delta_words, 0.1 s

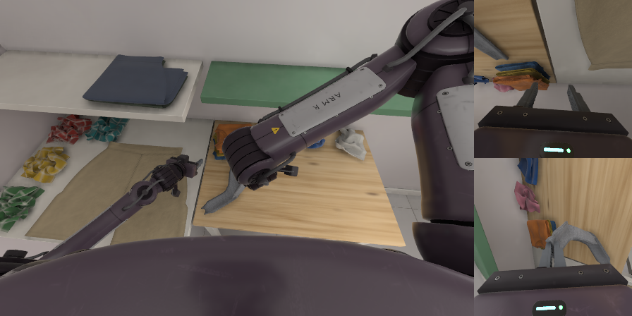R 54 484 286, 6 81 58, -2 58 -81, 4. L -189 644 390, 20 65 74, -96 -1 27, 60. Base. Head 0 58. Camera 756, 0 85 53, 100 0 0

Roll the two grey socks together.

R right 0 open 2 L right 0 B500500500
